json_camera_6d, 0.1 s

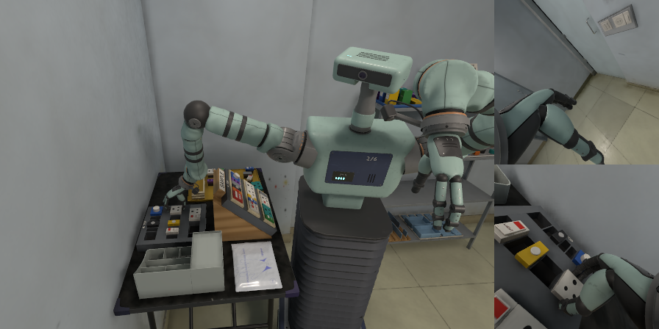R -300 185 1209, -1 89 47, -100 4 -9, 43, tips 13 11 104, 20 65 105, 4 66 105. L 298 66 476, -1 88 47, 12 -47 88, 81, tips 13 10 103, 18 -89 104, 3 -90 105. Base. Camera 783, 1 -88 -47
{"right": {"position": [-0.300, 0.185, 1.209], "rotation": [0.093, 0.464, -0.881, -0.996, 0.037, -0.086], "gripper": 0.043, "thumb": [0.013, 0.011, 0.104], "index": [0.020, 0.065, 0.105], "middle": [0.004, 0.066, 0.105]}, "left": {"position": [0.298, 0.066, 0.476], "rotation": [-0.992, -0.065, 0.104, 0.122, -0.468, 0.875], "gripper": 0.081, "thumb": [0.013, 0.010, 0.103], "index": [0.018, -0.089, 0.104], "middle": [0.003, -0.090, 0.105]}, "base": [0.000, 0.000, 0.000]}

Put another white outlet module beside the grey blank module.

{"right": {"position": [-0.299, 0.183, 1.208], "rotation": [0.094, 0.464, -0.881, -0.995, 0.036, -0.088], "gripper": 0.045, "thumb": [0.014, 0.010, 0.104], "index": [0.020, 0.067, 0.105], "middle": [0.004, 0.067, 0.105]}, "left": {"position": [0.299, 0.066, 0.476], "rotation": [-0.992, -0.065, 0.104, 0.122, -0.468, 0.875], "gripper": 0.081, "thumb": [0.013, 0.010, 0.103], "index": [0.018, -0.089, 0.104], "middle": [0.003, -0.090, 0.105]}, "base": [0.000, 0.000, 0.000]}
